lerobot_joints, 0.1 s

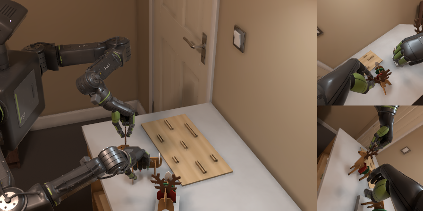R joints 62 48 -59 97 104 -58 -56, 505 -112 937, 24 24 -94, 0 97 25, 22, tips 15 28 124, 21 65 125, 4 65 125, -12 66 122, -28 68 109. L joints 93 23 -87 122 54 -101 118, 440 18 989, 12 -18 -98, -94 -34 -5, 0, tips 15 -37 124, 16 -55 125, 7 -45 66, -10 -41 59, -22 -41 53. Torso joints 382. Base. Camera 793 -1266 1947, -15 83 -53, 98 19 1
{"right_j1.pos": 62.4, "right_j2.pos": 47.5, "right_j3.pos": -58.7, "right_j4.pos": 97.3, "right_j5.pos": 103.8, "right_j6.pos": -58.0, "right_j7.pos": -56.4, "right_grip.pos": 23, "right_thumb_x.pos": 15.2, "right_thumb_y.pos": 28.0, "right_thumb_z.pos": 124.2, "right_index_x.pos": 21.0, "right_index_y.pos": 64.8, "right_index_z.pos": 125.3, "right_middle_x.pos": 3.9, "right_middle_y.pos": 65.3, "right_middle_z.pos": 124.8, "right_ring_x.pos": -12.4, "right_ring_y.pos": 66.1, "right_ring_z.pos": 121.7, "right_little_x.pos": -27.8, "right_little_y.pos": 67.6, "right_little_z.pos": 109.2, "left_j1.pos": 93.5, "left_j2.pos": 23.0, "left_j3.pos": -86.8, "left_j4.pos": 122.0, "left_j5.pos": 54.3, "left_j6.pos": -101.1, "left_j7.pos": 117.8, "left_grip.pos": 0, "left_thumb_x.pos": 14.7, "left_thumb_y.pos": -37.2, "left_thumb_z.pos": 124.2, "left_index_x.pos": 16.3, "left_index_y.pos": -55.2, "left_index_z.pos": 125.5, "left_middle_x.pos": 6.5, "left_middle_y.pos": -44.8, "left_middle_z.pos": 65.5, "left_ring_x.pos": -10.4, "left_ring_y.pos": -41.3, "left_ring_z.pos": 58.6, "left_little_x.pos": -21.6, "left_little_y.pos": -41.2, "left_little_z.pos": 52.6, "t1.pos": 381.9, "forward.pos": 0.0, "left.pos": 0.0, "turn_left.pos": 0.0}

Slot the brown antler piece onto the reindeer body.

{"right_j1.pos": 62.4, "right_j2.pos": 47.5, "right_j3.pos": -58.7, "right_j4.pos": 97.3, "right_j5.pos": 103.8, "right_j6.pos": -58.0, "right_j7.pos": -56.4, "right_grip.pos": 23, "right_thumb_x.pos": 15.5, "right_thumb_y.pos": 28.8, "right_thumb_z.pos": 124.4, "right_index_x.pos": 21.0, "right_index_y.pos": 65.3, "right_index_z.pos": 125.0, "right_middle_x.pos": 3.9, "right_middle_y.pos": 65.5, "right_middle_z.pos": 124.8, "right_ring_x.pos": -12.5, "right_ring_y.pos": 66.4, "right_ring_z.pos": 121.7, "right_little_x.pos": -27.7, "right_little_y.pos": 67.5, "right_little_z.pos": 109.2, "left_j1.pos": 93.4, "left_j2.pos": 23.0, "left_j3.pos": -86.8, "left_j4.pos": 122.0, "left_j5.pos": 54.3, "left_j6.pos": -101.1, "left_j7.pos": 117.8, "left_grip.pos": 12, "left_thumb_x.pos": 14.7, "left_thumb_y.pos": -28.2, "left_thumb_z.pos": 124.2, "left_index_x.pos": 15.3, "left_index_y.pos": -65.3, "left_index_z.pos": 124.8, "left_middle_x.pos": 6.5, "left_middle_y.pos": -44.7, "left_middle_z.pos": 67.5, "left_ring_x.pos": -10.4, "left_ring_y.pos": -40.3, "left_ring_z.pos": 62.6, "left_little_x.pos": -21.6, "left_little_y.pos": -41.2, "left_little_z.pos": 54.6, "t1.pos": 381.9, "forward.pos": 0.0, "left.pos": 0.0, "turn_left.pos": 0.0}
